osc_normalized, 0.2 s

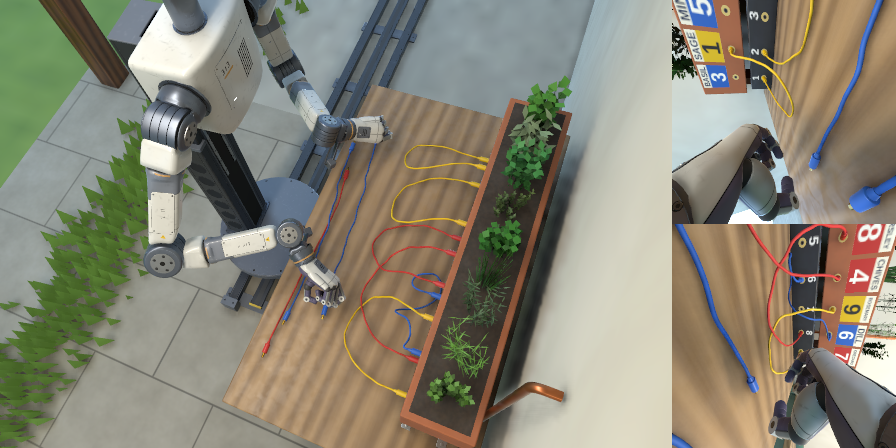R 445 -415 57, 5 -74 -67, 100 7 0, 16, tips 17 25 106, 17 69 108, 7 44 74, -10 40 66, -21 39 59. L 419 168 56, -1 74 -67, -100 -2 0, 16, tips 17 -25 107, 17 -68 107, 6 -44 75, -10 -40 66, -21 -39 59. Base. Camera 746 -736 1422, -23 37 -90, 94 32 -10

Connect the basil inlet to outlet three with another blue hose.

[-0.004, 0.002, -0.136, 0.000, 0.000, -0.018, 0.65, 0.000, 0.000, 0.000, 0.000, 0.000, 0.000, 0.000, 0.000, 0.000, 0.000, 0.000, 0.000, 0.000, 0.000, 0.000, 0.000, -0.002, -0.137, 0.000, 0.000, 0.000, 0.68, 0.000, 0.000, 0.000, 0.000, 0.000, 0.000, 0.000, 0.000, 0.000, 0.000, 0.000, 0.000, 0.000, 0.000, 0.000, 0.000, 0.000, 0.000]
